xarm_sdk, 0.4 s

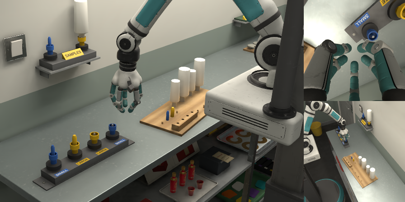R 514 179 148, 4 0 -100, 100 -7 4, 30, tips 0 -23 147, 22 -7 147, 14 19 147, -13 19 147, -22 -7 147. Base. Camera -490 1265 865, 57 -70 -42, -76 -64 4
arm.set_servo_cartesian([514.5, 179.3, 148.4, 177.7, 0.0, 86.0])
arm.set_gripper_position(160)
arm.move_thumb(0.0, -22.8, 146.7)
arm.move_index(21.8, -6.7, 146.6)
arm.move_middle(13.5, 18.6, 146.8)
arm.move_ring(-13.5, 18.6, 146.6)
arm.move_little(-21.9, -7.2, 146.7)
base.move(0.0, 0.0, 0.0)

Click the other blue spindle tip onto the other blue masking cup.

arm.set_servo_cartesian([506.7, 76.1, 138.3, 178.6, 0.2, 84.0])
arm.move_thumb(0.0, -22.9, 146.7)
arm.move_index(22.0, -6.7, 146.5)
arm.move_middle(13.7, 18.7, 146.8)
arm.move_ring(-13.2, 18.2, 146.6)
arm.move_little(-22.1, -7.2, 146.7)
